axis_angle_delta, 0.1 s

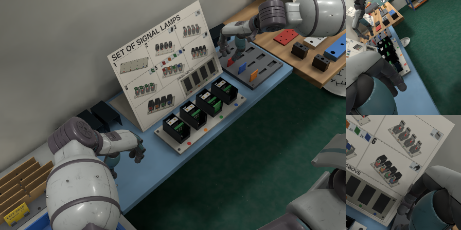R 715 -231 112, 0 5 -100, 100 0 0, 19, tips 21 39 153, 30 77 154, 6 78 154. L 597 381 166, 1 0 -100, 1 100 0, 62, tips 21 -16 153, 30 -99 155, 5 -99 155. Base. Camera 62 722 1173, 44 -44 -78, -71 -71 0

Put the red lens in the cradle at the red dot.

right position: 1.6 -3.1 -1.3; rotation: -0.96 0.16 -0.22 2.1; gripper: 1.9; thumb: 0.0 0.0 0.0; index: 0.0 -0.1 0.0; middle: 0.0 0.0 0.1
left position: 0.0 0.0 0.0; gripper: 6.2; thumb: 0.0 0.0 0.0; index: 0.0 0.0 0.0; middle: 0.0 0.0 0.0
base: 0.0 0.0 0.0
